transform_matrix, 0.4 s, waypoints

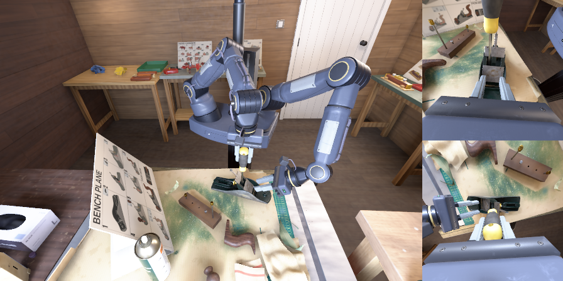R 428 198 199, -3 -1 -100, 20 -98 0, 32. L 409 263 66, 9 -81 -57, -99 -11 0, 31. Base. Camera 939 345 670, -71 -38 -59, -44 90 -5
right matrix: 0.979 0.200 -0.029 0.428 0.200 -0.980 -0.010 0.198 -0.031 0.004 -1.000 0.199; gripper: 0.032
left matrix: 0.063 -0.994 0.092 0.409 -0.571 -0.112 -0.814 0.263 0.819 -0.001 -0.574 0.066; gripper: 0.031
base: 0.000 0.000 0.000

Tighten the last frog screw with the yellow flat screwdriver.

right matrix: 0.433 0.901 -0.015 0.427 0.901 -0.433 -0.028 0.197 -0.032 -0.001 -0.999 0.200; gripper: 0.000
left matrix: 0.064 -0.994 0.092 0.410 -0.570 -0.112 -0.814 0.263 0.819 0.000 -0.574 0.066
base: 0.000 0.000 -0.001
